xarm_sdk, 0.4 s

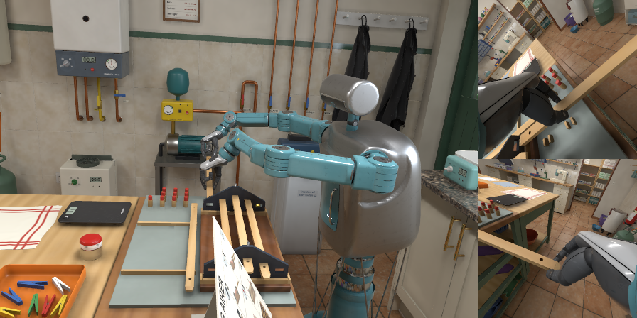R 588 -490 931, 0 50 -87, 100 0 0, 8, tips 15 30 124, 15 61 125, 7 45 63. L 589 -119 932, -1 0 -100, -100 0 1, 8, tips 15 -30 124, 15 -62 126, 7 -44 63. Base. Camera 626 1317 1516, -10 -95 -31, -99 8 6
right.set_servo_cartesian([588.1, -490.2, 930.9, -179.9, -29.8, 89.8])
right.set_gripper_position(69)
right.move_thumb(15.4, 30.5, 123.7)
right.move_index(15.4, 61.4, 125.1)
right.move_middle(6.7, 45.2, 62.8)
left.set_servo_cartesian([588.7, -118.9, 931.5, 179.6, 0.0, -90.2])
left.set_gripper_position(70)
left.move_thumb(15.1, -30.4, 124.4)
left.move_index(15.3, -62.1, 125.6)
left.move_middle(6.5, -44.5, 63.0)
base.move(0.0, 0.0, 0.0)

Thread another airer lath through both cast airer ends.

right.set_servo_cartesian([588.5, -483.8, 930.9, -179.9, -29.8, 89.8])
right.set_gripper_position(0)
right.move_thumb(16.3, 49.5, 117.7)
right.move_index(18.5, 42.2, 118.0)
right.move_middle(6.6, 45.2, 62.7)
left.set_servo_cartesian([589.2, -112.6, 931.5, 179.9, -0.3, -89.7])
left.set_gripper_position(0)
left.move_thumb(16.1, -40.1, 121.5)
left.move_index(16.2, -52.4, 122.5)
left.move_middle(6.5, -44.5, 62.9)
base.move(0.2, 0.0, 0.0)
